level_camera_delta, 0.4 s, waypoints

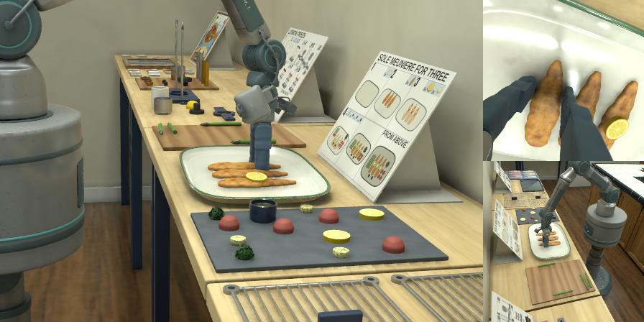R 58 413 1593, 1 100 -8, 18 -8 -98, 45. Base. Camera 430, 1 25 97, 100 -3 0

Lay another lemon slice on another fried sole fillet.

R500499500501500500491
